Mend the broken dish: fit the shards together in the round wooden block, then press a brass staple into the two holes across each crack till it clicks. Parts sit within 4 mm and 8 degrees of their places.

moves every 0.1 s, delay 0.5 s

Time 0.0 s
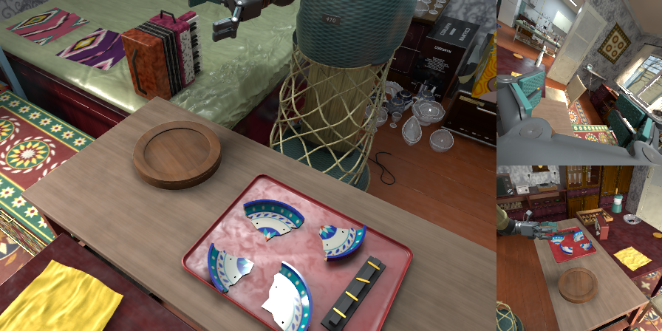C547 R470601466414506449450472582112e494496555

hold
B500500505
B500500519
R501500499 B500500537
R502500498 B500500552
R502500498 B500500561
R502500499 B500500563
B500500560
B500500552
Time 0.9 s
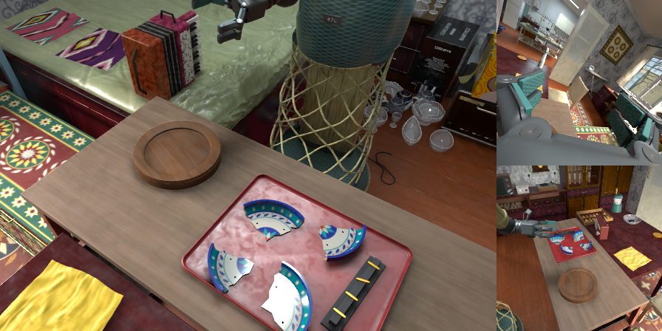C547 R477601460417506444445472579112e496496550

B500500538
R499499501 B500500520
R498499502
R497500502
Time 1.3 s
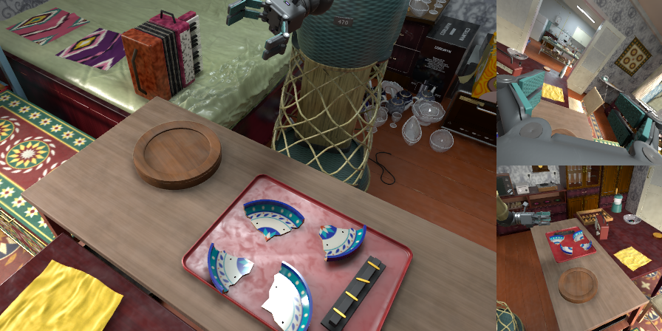C547 R504601441429506430432472567112e505497533

hold
hold
hold
hold
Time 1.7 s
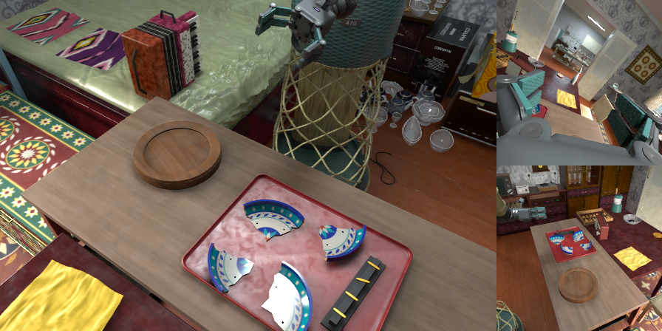C547 R514601435434506425427472562112e509496527

R500500500500500500460
R500504498500498499460
R500509496501495498460
R498514493502492497460
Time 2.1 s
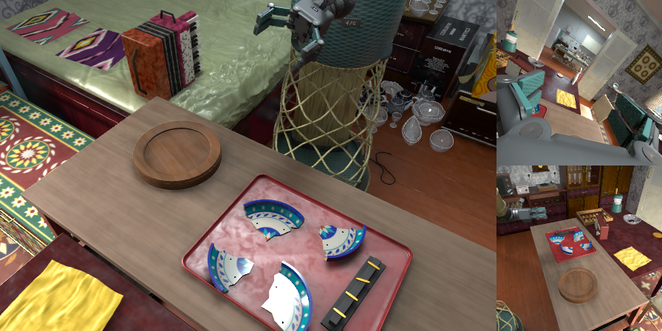C547 R514601435434506425427472562112e509497527

R497518491502489497460
R498523490503486496472
R498525489504483495500e463513498
R498525489504482495500e460514501
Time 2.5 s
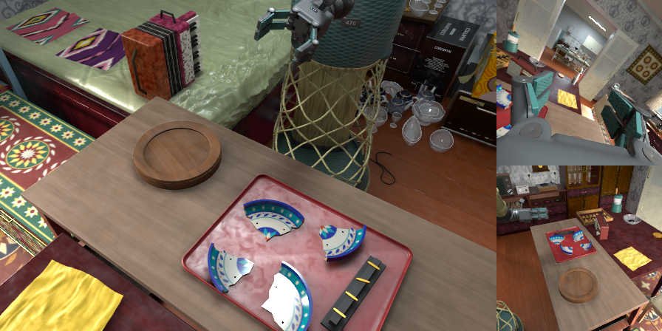C547 R514603434437507423424472559071e506497526

R498524490504482495500e456516503
R499523491505482495500
R499522491506482495500
R498521491506482496500
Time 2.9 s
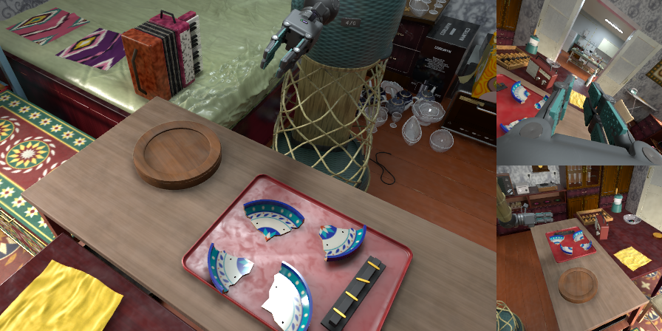C547 R513612430454514412413475542028e494502524

R498521491506482497500e455522510
R499521491506482497500e457523510
R500520490506482497500e457526512
R499520491506482497500e457529513
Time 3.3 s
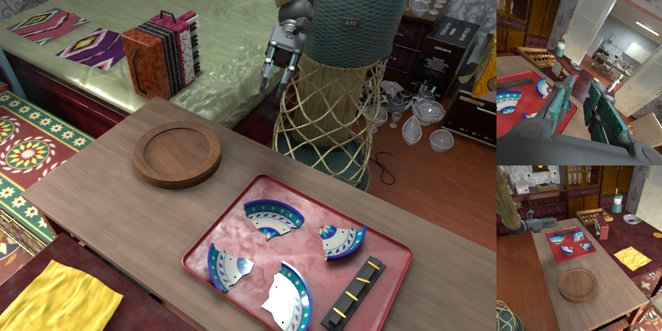C547 R512622425479523405403479516028e475510526

R498520492507482498500
R498520492507482499500
R499520492507482499500
R498520492507482499500
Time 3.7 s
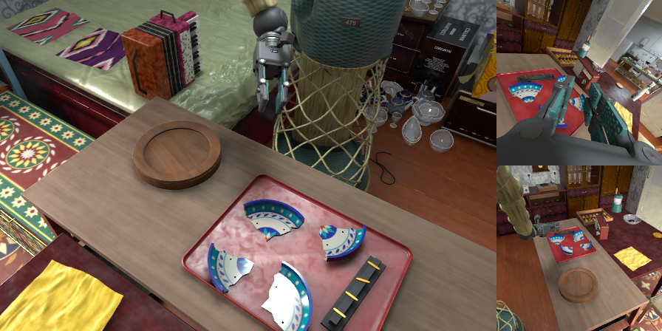C547 R511631421505532405402483489028e456520530

R498519492506482499500
R498520492506482500500
R498521491507482501500
R498520491506483501500
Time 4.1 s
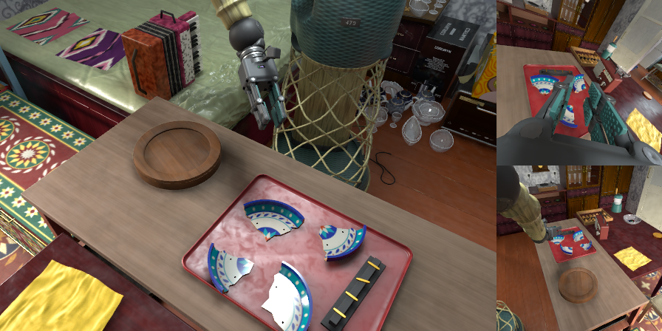C547 R511641417530540414408488462028e439534534

R498519492506483501500
R498519493506483502500e484551493
R498520492505483502500e493538487
R500521491505482502500
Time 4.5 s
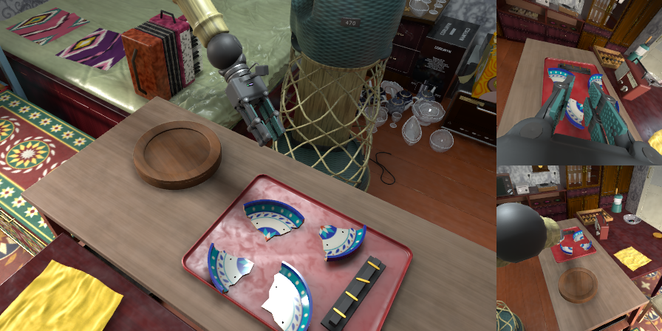C547 R510650414551548429421492439028e423557537

R501523491505482503500
R501525491505483503500
R502526492505484503500
R503523494504486503500
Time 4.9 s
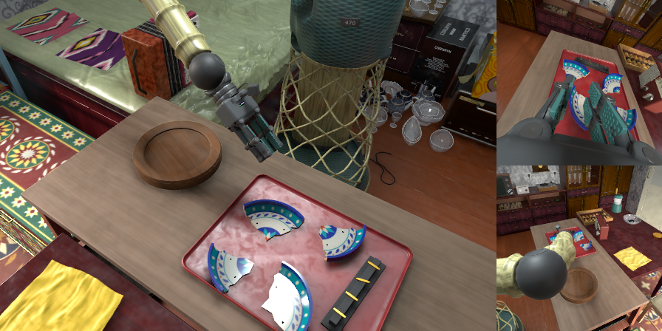C547 R509659410564556448439496421028e415578534

R504520496503489503500e510510478
R505516497501493502500e507510484
R505513498e504506491
R503507499500500501500e502502496
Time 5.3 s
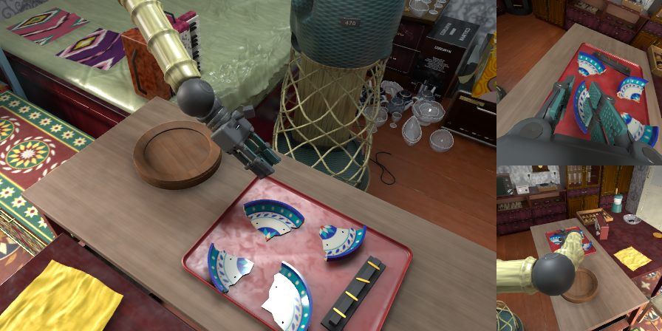C547 R509670406572562471462501408028e418588523

hold
hold
hold
hold
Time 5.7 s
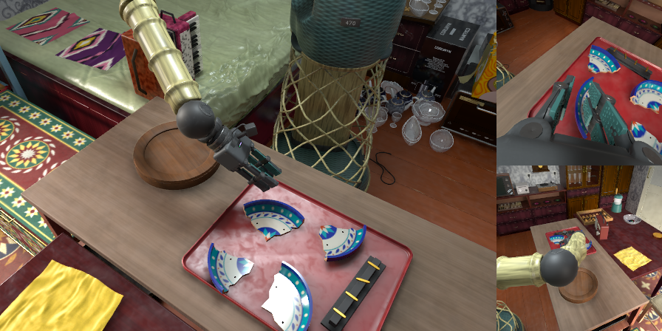C547 R510678405573565481473503404028e421592515

hold
hold
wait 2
R504503499
R508508497
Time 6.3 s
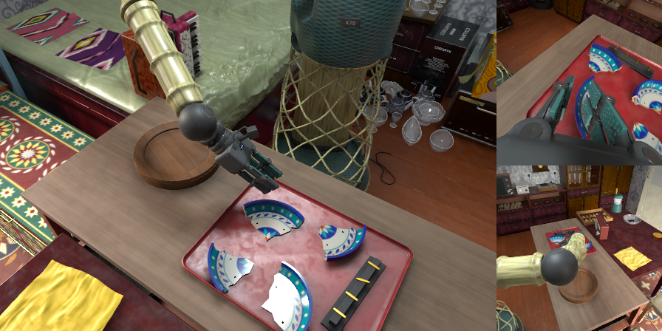C547 R511678405573566481472502404028e422592515

R512515495499500500500
R514520494
R512523495499500499500
R509522496499500499500
R505518498499500500500
R502512500e500510498
R501506501
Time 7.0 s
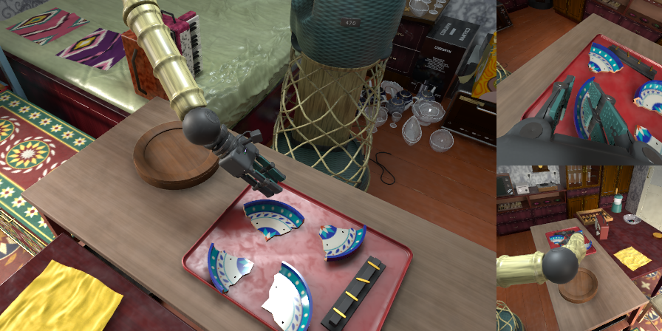C547 R514683403573566480472502404028e424595510

hold
hold
R500499500500500500472
hold
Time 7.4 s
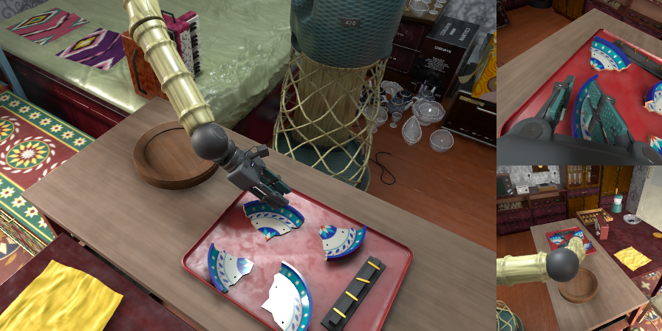C547 R517692401573565480473501404028e425600507

R500500500
hold
R501499500
R501493500
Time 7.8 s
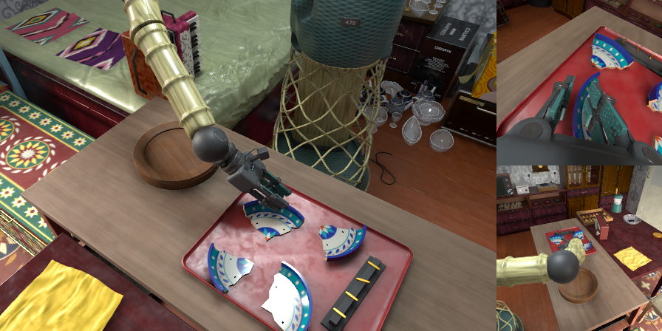C547 R518693402573565480473501404028e425600507

R501485500
R500473501500502500500
R497463504500504500500
R489460513500509500500e488472527
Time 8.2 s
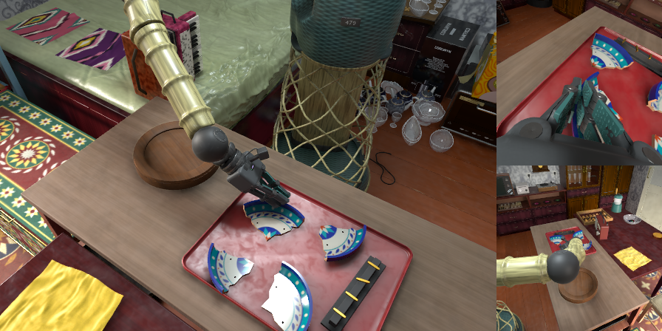C547 R517692402573565480473501404006e425600507

R482462522500514500500e482470541
R475471531500517500500e480470550
R472482535500518500500e480475554
R473492534500517500500e484481549
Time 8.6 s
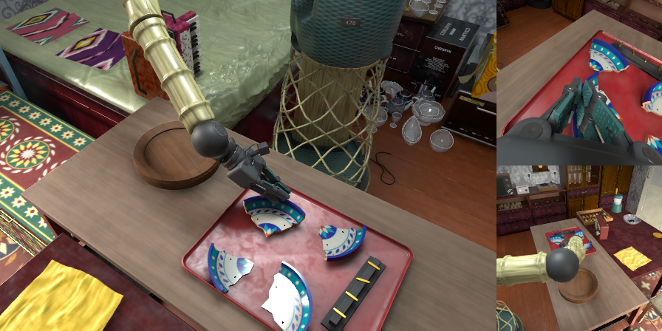C547 R517684402573565478470501404006e424593511

R475497531501516500500e491480540
R476499529501515500500
R477500528500514501500
R478500527500514501500
